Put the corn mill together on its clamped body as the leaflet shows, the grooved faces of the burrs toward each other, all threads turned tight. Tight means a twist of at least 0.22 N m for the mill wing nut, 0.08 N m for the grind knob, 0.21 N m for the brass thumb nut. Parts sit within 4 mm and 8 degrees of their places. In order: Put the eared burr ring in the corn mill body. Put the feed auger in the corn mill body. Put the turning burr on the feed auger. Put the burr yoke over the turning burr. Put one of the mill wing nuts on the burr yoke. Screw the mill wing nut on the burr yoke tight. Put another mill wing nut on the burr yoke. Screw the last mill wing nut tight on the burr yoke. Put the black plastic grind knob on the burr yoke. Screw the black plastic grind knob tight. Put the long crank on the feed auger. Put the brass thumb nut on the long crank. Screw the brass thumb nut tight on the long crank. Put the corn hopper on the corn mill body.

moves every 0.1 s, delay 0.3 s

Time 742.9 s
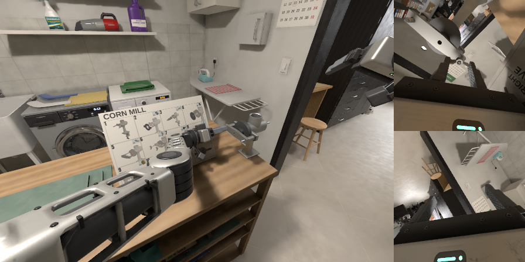C532 R595525349521547586414467539110e607555263 L525587395588498548455530584041e483560302 E514532

L500501502551499527500
L500501502533500518500
L500501502513499507513
hold
hold
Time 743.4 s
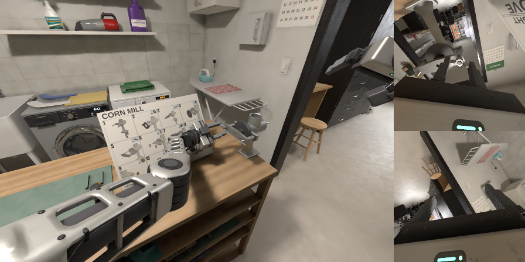C532 R595525349521547586414467539110e607554263 L525587394589498546463438569041e481564302 E514532

hold
L500500500497501498500
L500500500479501489500
L501500501460501479500e500492504
L502500501450501474500
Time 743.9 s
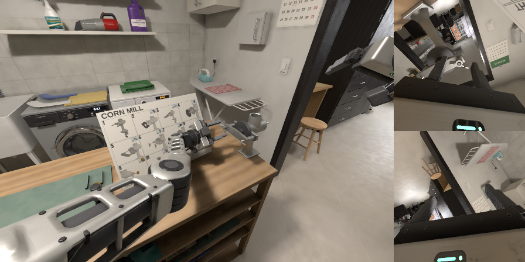C532 R595525349521547586414467539110e607554262 L525587395588498547462438569054e481564301 E514532

L502499501448501473500
L502500500447501473500
L502500501447500473500
L502500501447500473500e500490504
L502500501448500473500
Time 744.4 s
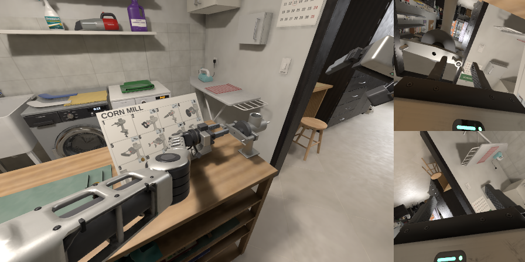C532 R595525349521547586414467539110e607554262 L526587395588499547456529585054e481560303 E514532

L501500500448501472500
L500500500448501472500
L500500500448500473500
L500500500448500473500e498489504
L500500500448500472500
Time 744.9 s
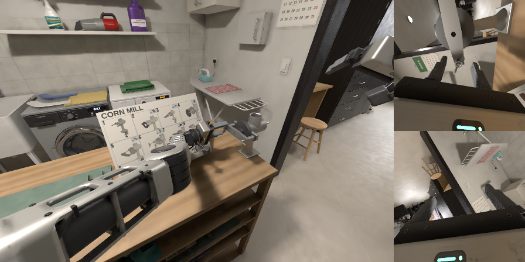C532 R595525349521547586414467539110e607554262 L527587395588499547492598517054e481556305 E514532

L500499500448500472500
L500501500448501473500
L500500500448501472500
L500500500447500472500
L500500500447500473500
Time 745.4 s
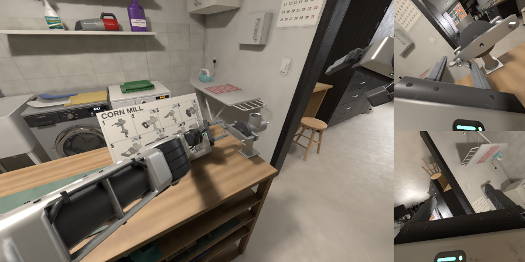C532 R595525349521547586414467539110e607554262 L527587395588500547536563432054e479552307 E514532

L500500500448500473500
L500500500448500473500
L500500500448500472500
L500500500448500472500e499500501
L500500500448500472500e502503499
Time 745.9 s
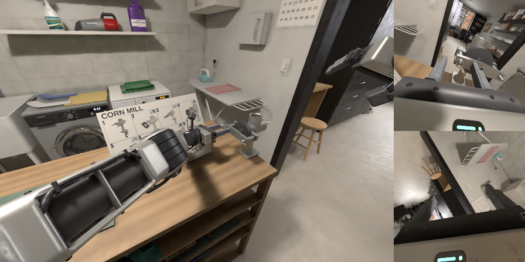C532 R595525349521547586414467539110e607554262 L527587395588500547543461419054e478549308 E514532

L500500500451501475500
L500500500469501484500
L499500500488500494500
L499501500
hold
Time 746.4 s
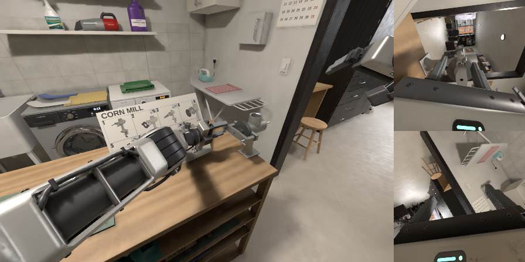C532 R595525349521547586414467539110e607554263 L527587395589500546510403480054e477549309 E514532

L500500500501500500460
L500500500500500500460
L500500500500500499460
L500501500500500500483
L500501500504500502500
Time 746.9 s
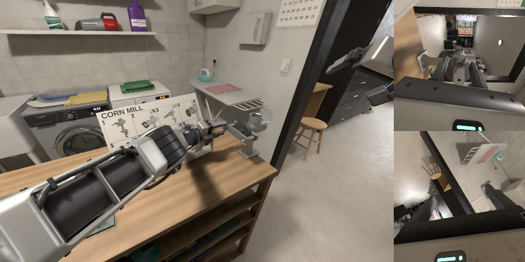C532 R595525349521547586414467539110e607554262 L527587395588500547510402482017e478549308 E514532

L500501500521500511500
L500502500540500521500
L500502500550500527500
L500502500552500528500
L500502500553500528500
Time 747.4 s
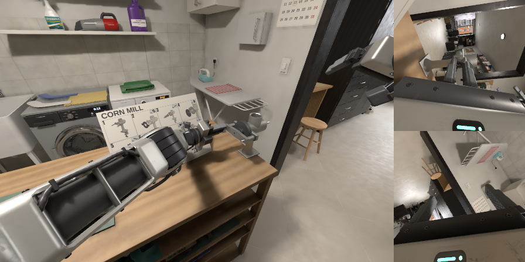C532 R595525349521547586414467539110e607554263 L527587395588499547523414454015e478550308 E514532

L500502501553499529500
L500502501553499528500
L500502501552499528500
L500502501552499528500
L499502501553499529500
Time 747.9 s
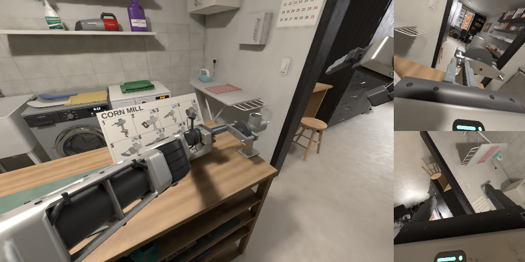C532 R595525349521547586414467539110e607554263 L527587395588499547547505412015e480554306 E514532

L499502502553499529500e500505498
L499502502552499529500
L499502502552499528500
L499502502553499528500
L499501502553499528500
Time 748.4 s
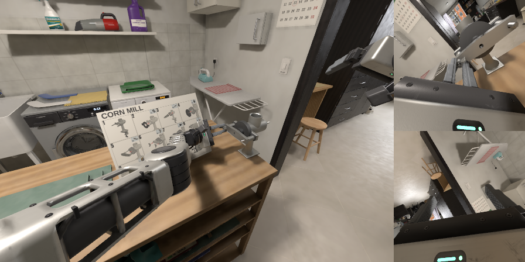C532 R595525349521547586414467539110e607554263 L527587395588499547520591463015e481558304 E514532

L499501502552499528500
L499501502552499528500
L499501502553499528500e499504498
L499501502553499528500
L499500502553499528500
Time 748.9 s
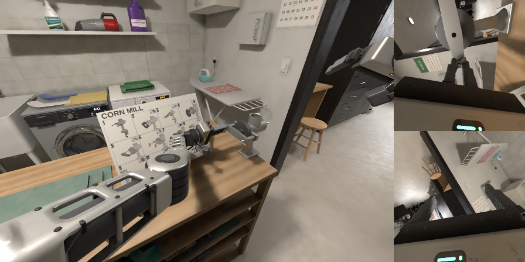C532 R595525349521547586414467539110e607554263 L527587395589499546473580553015e481562303 E514532

L499500501553499528500
L499500501553499528500
L499500501553499528500
L500500501549499526500
L500500501531499516500
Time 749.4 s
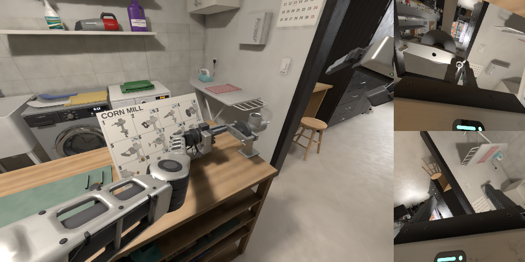C532 R595525349521547586414467539110e607554262 L527587395589499546454484588015e480566301 E514532

L500500501512499506539
hold
hold
hold
L500500499496500498500
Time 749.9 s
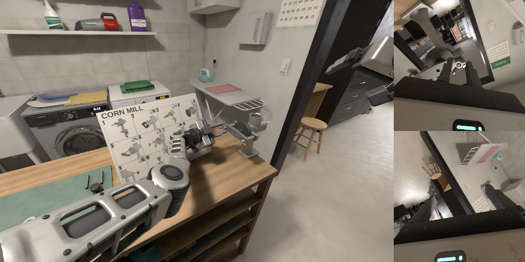C532 R595525349521547586414467539110e607554262 L527587396588500547464436568054e480568300 E514532

L500501499478500488500e503494502
L500501500458500478500
L500499500448501473500
L499500500446501472500
L499500500446500472500
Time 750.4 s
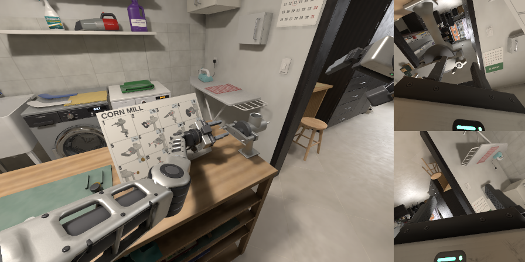C532 R595525349521547586414467539110e607554262 L527587396588500547456466583054e481566301 E514532

L500500500446500472500
L500500500446500472500
L499501500446500472500e501490503
L499500500447500472500
L501500499447500472500
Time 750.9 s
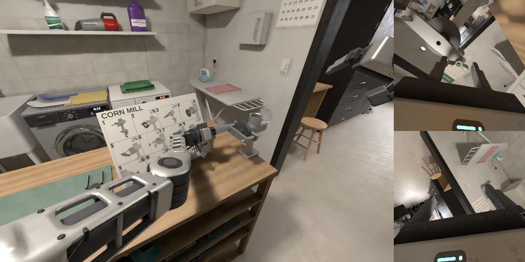C532 R595525349521547586414467539110e607554262 L527587395589500547467570563054e481563302 E514532

L500500500446500472500
L500500500446500471500
L500500500446500471500
L500500500446500472500
L500499500447500472500e498490505
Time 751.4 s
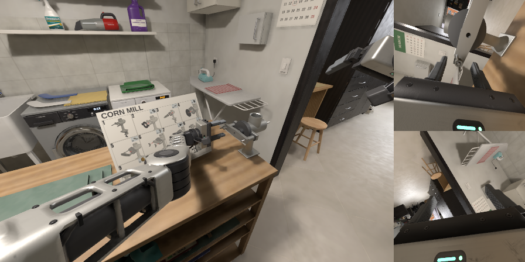C532 R595525349521547586414467539110e607554262 L526587395588500547514595473054e481558304 E514532

L500500500447500471500
L500500500446501471500
L500500500446501472500
L500499500446500472500
L500500500446500472500
